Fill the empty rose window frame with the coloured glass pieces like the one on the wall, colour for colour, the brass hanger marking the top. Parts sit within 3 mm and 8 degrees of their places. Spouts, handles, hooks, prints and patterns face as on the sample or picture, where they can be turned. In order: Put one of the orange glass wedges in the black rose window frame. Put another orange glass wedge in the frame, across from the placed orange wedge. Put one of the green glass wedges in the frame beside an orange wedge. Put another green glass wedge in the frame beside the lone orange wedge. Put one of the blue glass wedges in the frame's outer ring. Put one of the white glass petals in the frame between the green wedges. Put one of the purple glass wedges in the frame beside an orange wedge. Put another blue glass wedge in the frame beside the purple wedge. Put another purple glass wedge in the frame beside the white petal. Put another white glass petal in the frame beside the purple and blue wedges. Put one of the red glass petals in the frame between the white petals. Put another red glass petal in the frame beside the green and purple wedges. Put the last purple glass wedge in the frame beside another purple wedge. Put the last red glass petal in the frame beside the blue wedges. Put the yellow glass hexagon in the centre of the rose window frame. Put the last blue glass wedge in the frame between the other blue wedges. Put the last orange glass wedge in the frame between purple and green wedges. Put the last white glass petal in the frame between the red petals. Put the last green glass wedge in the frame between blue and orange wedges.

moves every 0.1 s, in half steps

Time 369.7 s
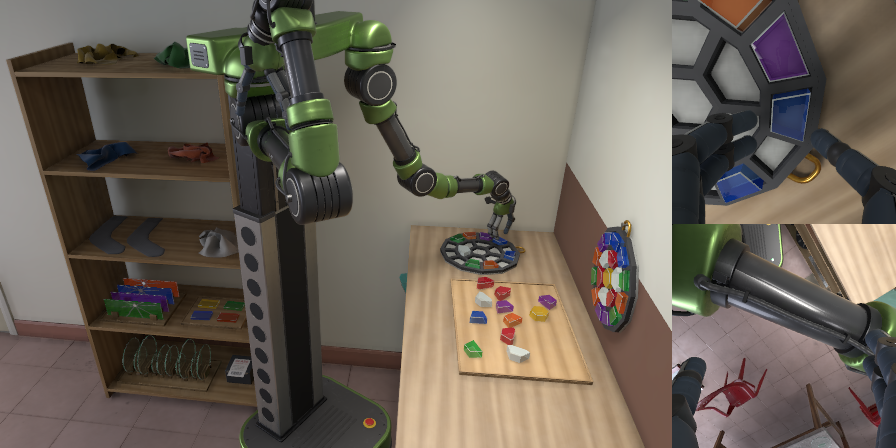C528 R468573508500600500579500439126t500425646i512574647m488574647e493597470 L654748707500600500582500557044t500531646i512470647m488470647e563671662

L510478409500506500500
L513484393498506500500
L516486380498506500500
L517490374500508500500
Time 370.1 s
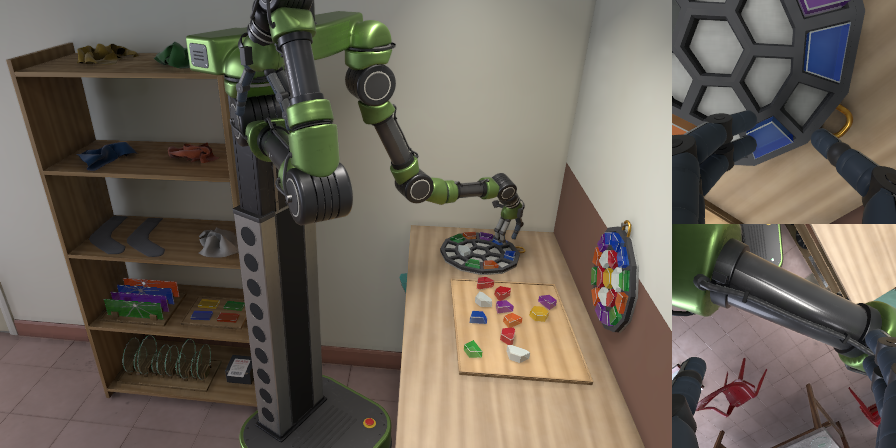C528 R468573508500600500579500439126t500425646i512574647m488574647e493597470 L656745689500600500584500554044t500531646i512470647m488470647e560674655

L516494368500508500500
L516496368500508500500
L516496368498508500500
L516498368498508500500
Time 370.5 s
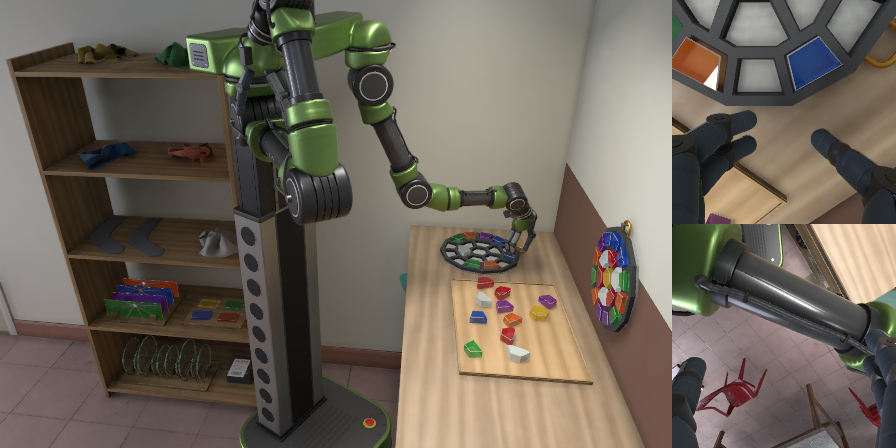C528 R468573508500600500580500439126t500425646i512574647m488574647e493597469 L659744665499600501586500550044t500531646i512470647m488470647e559675647

L517500366498508498500
L517502366500508498500
L518502368500508500500
L516504370498508500500
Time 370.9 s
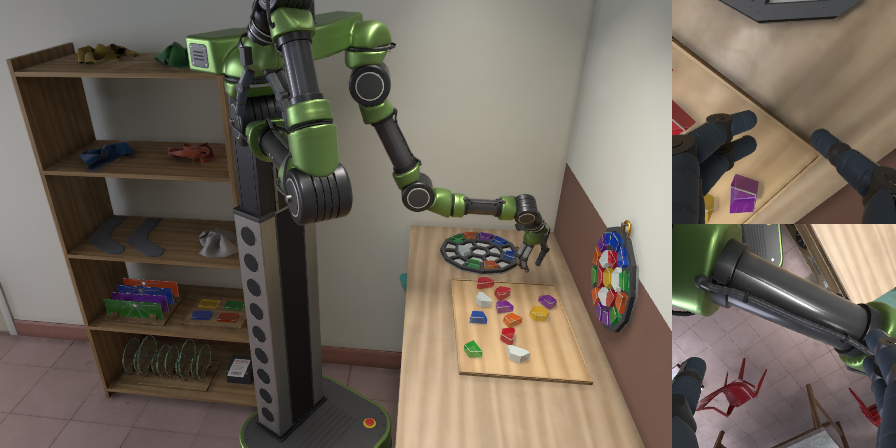C528 R468573508500600500580500439126t500425646i512574647m488574647e493597469 L663745641500600501589500546044t500531646i512470647m488470647e562674640

L515506374498508500500
L514508382498508498500
L513510393
L510512411500504500500
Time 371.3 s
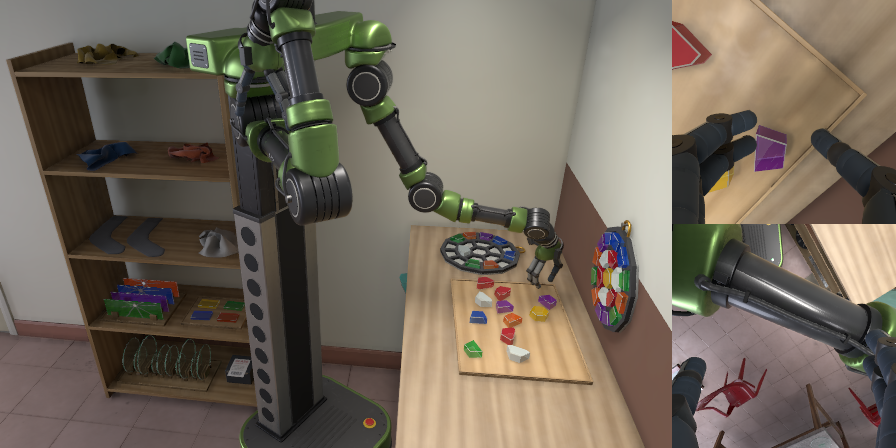C528 R468573508500600500580500439126t500425646i512574647m488574647e493597469 L665746619500600500591500542044t500531646i512470647m488470647e568670632

L507512430500504500500
L504508459
L501504482
hold
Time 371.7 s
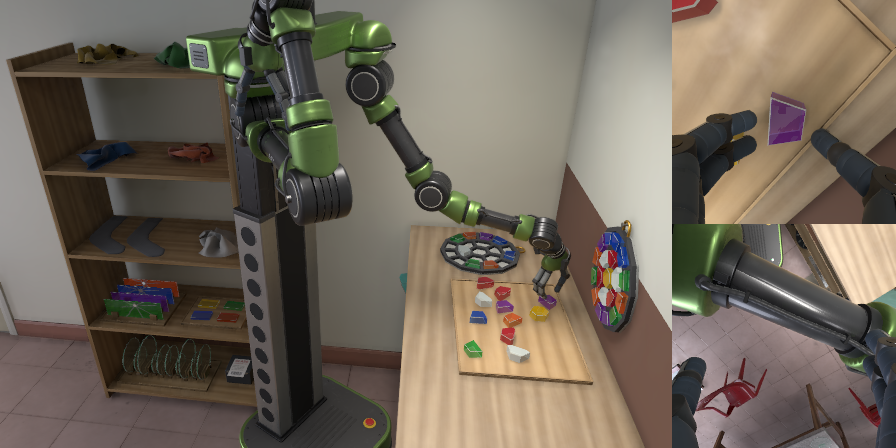C528 R468573508500600500580500439126t500425646i512574647m488574647e493597469 L667748609500600500592500540044t500531646i512470647m488470647e572667628

hold
hold
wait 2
L498498502
L499498504
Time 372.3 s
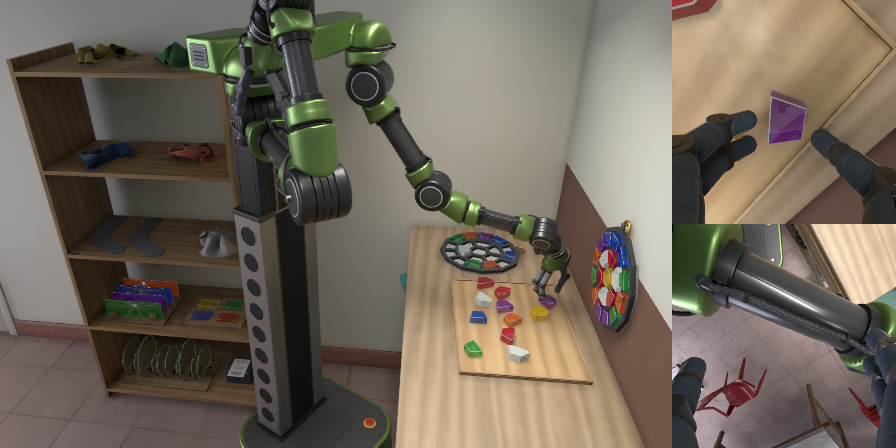C528 R468573508500600500579500439126t500425646i512574647m488574647e493597469 L667748609500600500592500540044t500531646i512470647m488470647e572667628

hold
hold
hold
L498514502
L500530502
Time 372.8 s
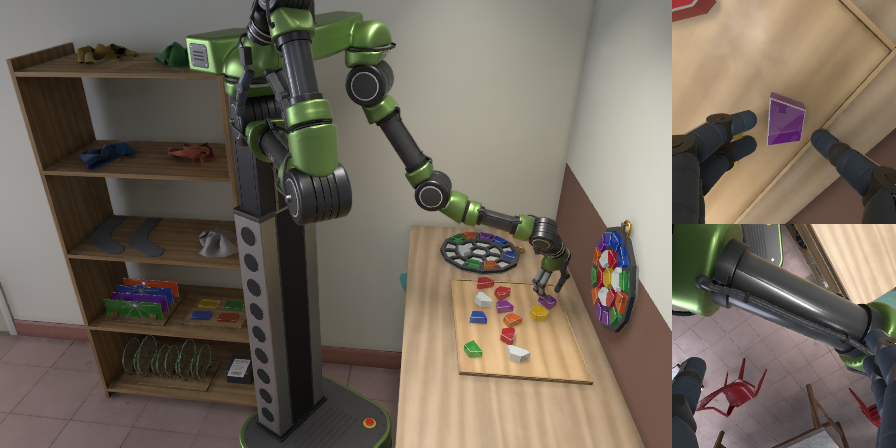C528 R468573508500600500579500439126t500425646i512574647m488574647e493597469 L667749610500600500592500540044t500531646i512470647m488470647e572667628

L500534502
L498528502t500495500i500504500m500504500
L498518502i500505500m500505500
L498510502t500495500i500505500m500505500
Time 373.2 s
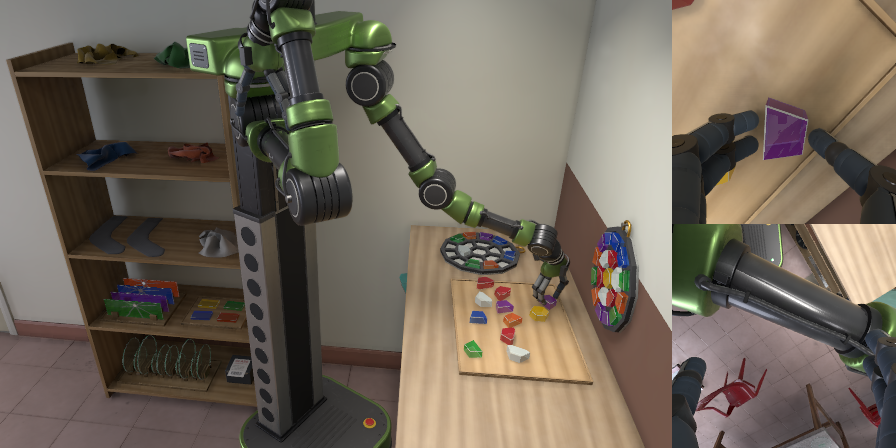C528 R468573508500600500580500439126t500425646i512574647m488574647e493597469 L667755610500600500592500540038t500528646i512472647m488473647e575665627

Lt500495500i500505500m500505500
Lt500495500i500505500m500505500
Lt500499500i500505500m500505500
Lt500497499i500502499m500502499
Lt500493497i500504498m500504498
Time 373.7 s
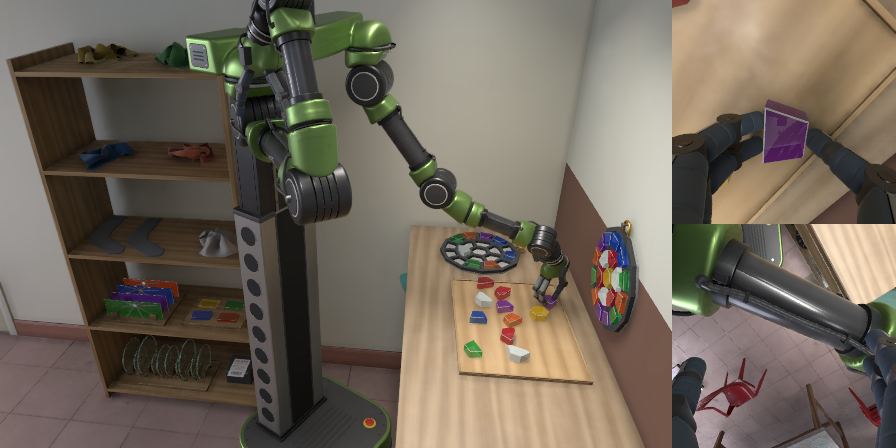C528 R467573508500600500579500439126t500425646i512574647m488574647e493597469 L667755610500600500592500540031t500525646i512476647m488477647e575665627

Lt500489496i500506498m500506498
L498488502t500489497i500507498m500507498
L498474502t500491497
L498458500t500491498i500508498m500508498
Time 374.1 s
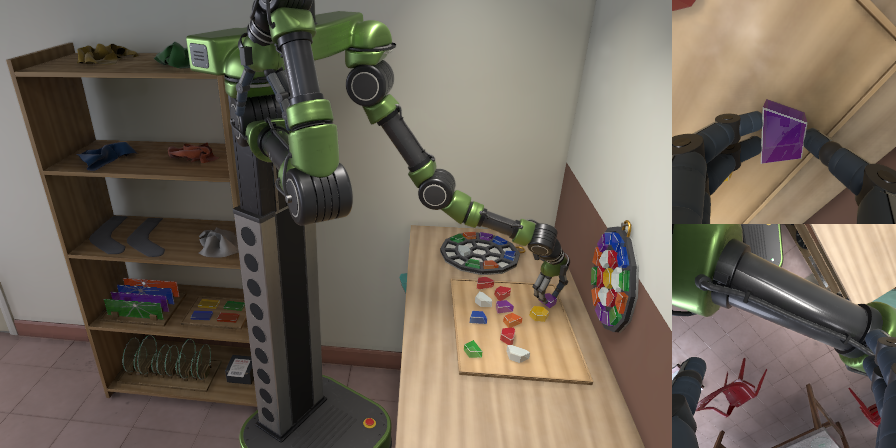C528 R468573508500600500580500439126t500425646i512574647m488574647e493597469 L667753610500600500592500540030t500523645i512476646m488476646e574666627

L494448503
L486448514
L472458531500498500500
L455468552500496500500
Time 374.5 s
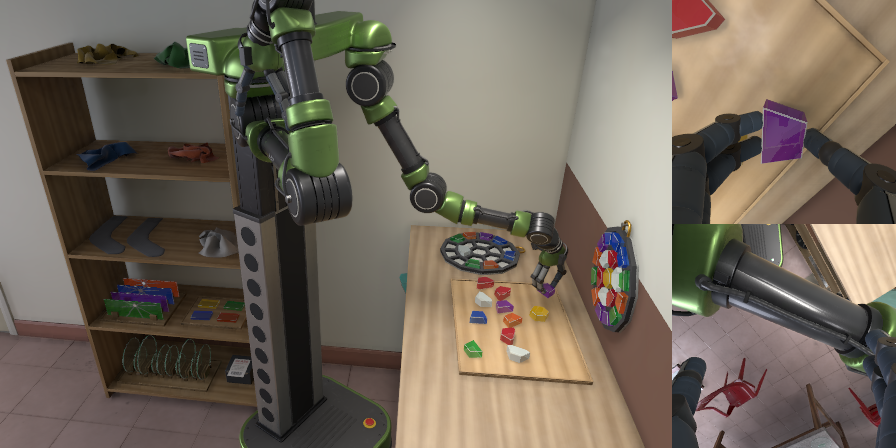C528 R468573508500600500579500439126t500425646i512574647m488574647e493597469 L664745613500600500591500541030t500523645i512476646m488476646e568670630

L440476570500494500500
L427484586500492500500
L420488594500492500500
L414492599500490500500
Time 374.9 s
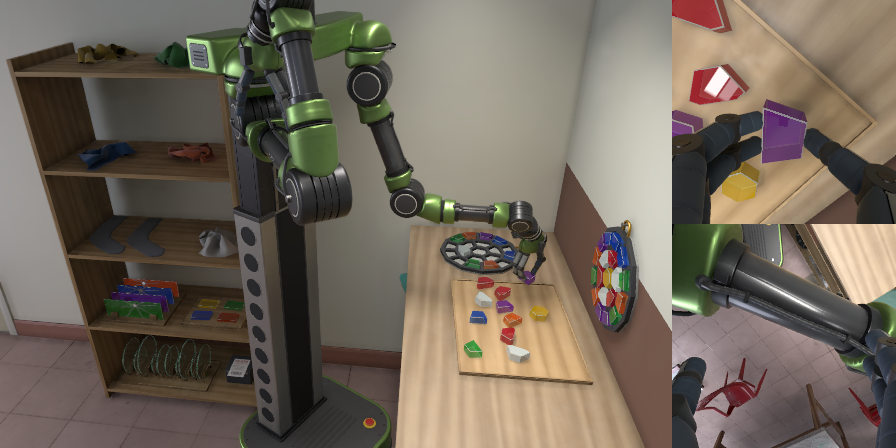C528 R468573508500600500579500439126t500425646i512574647m488574647e493597469 L652742628501600500589500545030t500523645i512476646m488476646e553677637

L413494601500490500500
L411498603500490502500
L411502603500490502500
L411504603500490502500
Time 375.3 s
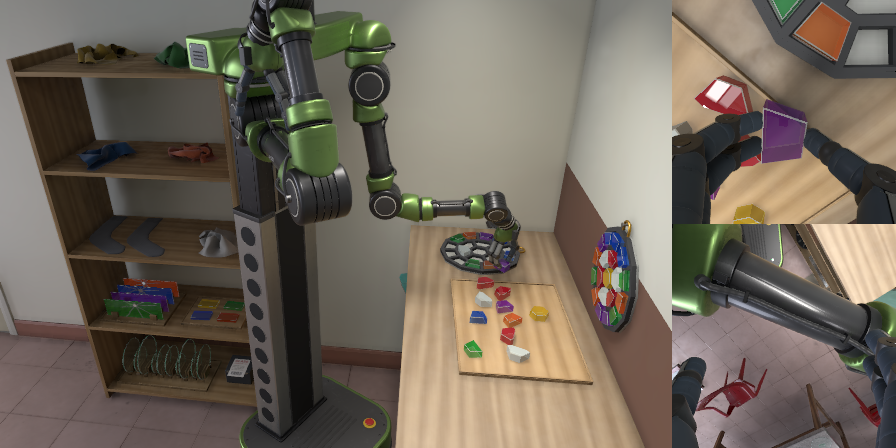C528 R468573508500600500579500439126t500425646i512574647m488574647e493597469 L636742646500600500586500550030t500523645i512476646m488476646e536681642

L411506603500490500500
L411510603500490500500
L411512603502492500500
L416514596502492500500
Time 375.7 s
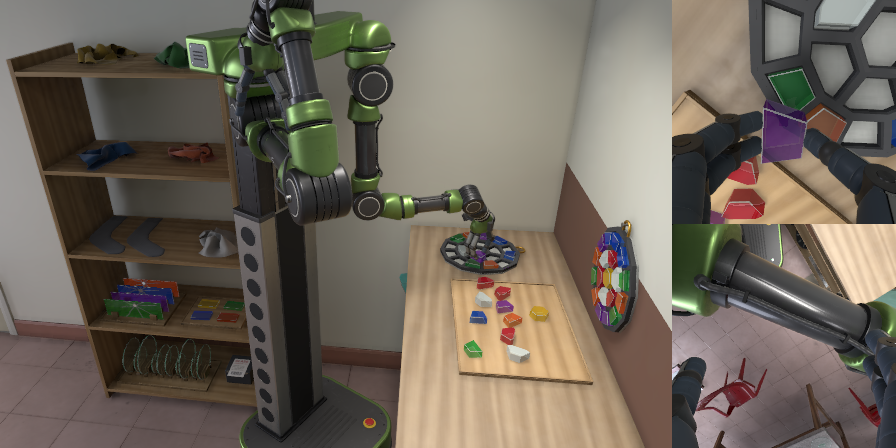C528 R467573508500600500579500439126t500425646i512574647m488574647e493597470 L620744665500600499583500555030t500523645i512476646m488476646e522682643

L425516587502494500500
L437520573500494500500
L450520558
L469514535
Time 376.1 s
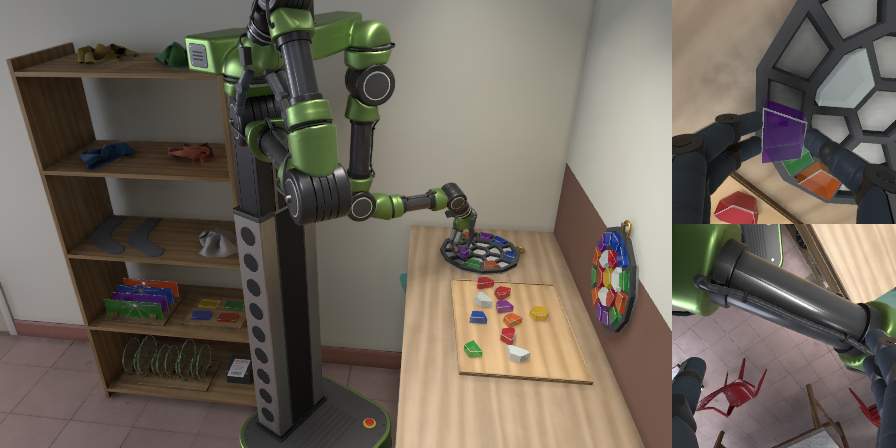C528 R467573508500600500579500439126t500425646i512574647m488574647e493597470 L609747677500600499581500558030t500523645i512476646m488476646e514682640

L486506516502498502500
hold
L498500502
L498500502500500500500
hold
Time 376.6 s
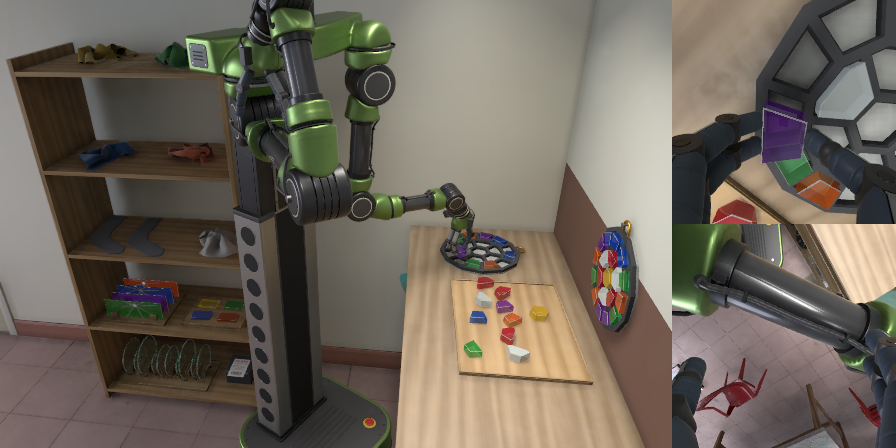C528 R468573508500600500580500439126t500425646i512574647m488574647e493597470 L609748678500600500581500558030t500523645i512476646m488476646e514682640

hold
L498512502
L500524502
L500532502
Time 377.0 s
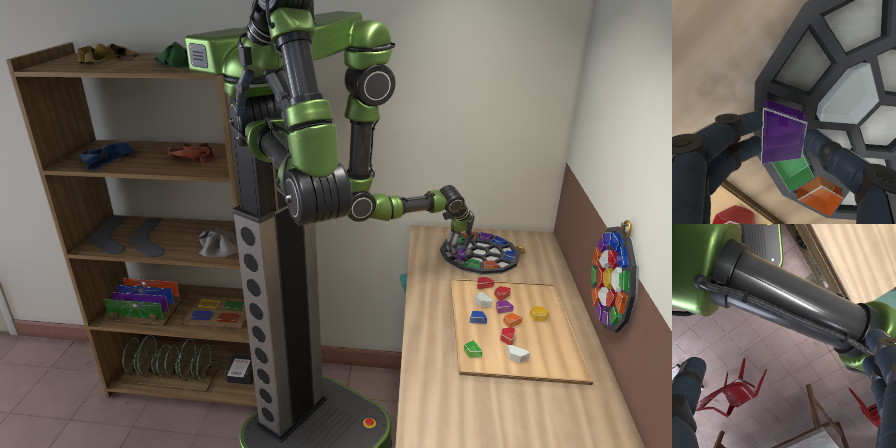C528 R467573508500600500579500439126t500425646i512574647m488574647e493597470 L609750678500600500581500558030t500523645i512476646m488476646e514682640

L500532502t500493498i500506498m500506498
L498526502t500498500i500502500m500502500
L498516502t500501500i500499500m500499500
L498508500t500502500i500498500m500498500
